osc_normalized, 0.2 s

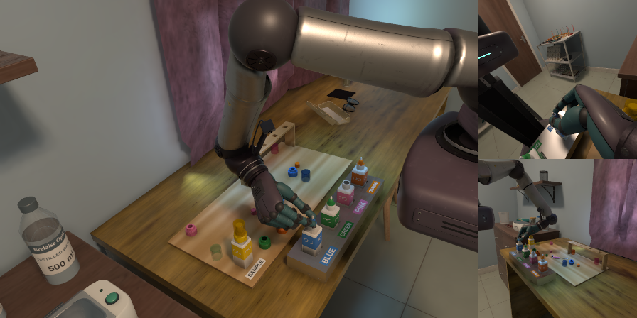R 310 109 119, -75 -34 -57, -41 91 0, 0, tips 16 36 125, 16 57 126, 7 44 65, -10 43 57, -21 41 52. Base. Camera 61 619 635, 53 -65 -54, -81 -58 -9

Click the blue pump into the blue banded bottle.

[0.003, 0.001, -0.033, 0.000, 0.000, 0.000, 1.00, 0.000, 0.000, 0.000, 0.000, 0.000, 0.000, 0.000, 0.000, 0.000, 0.000, 0.000, 0.000, 0.000, 0.000, 0.000, 0.000, 0.000, 0.000]
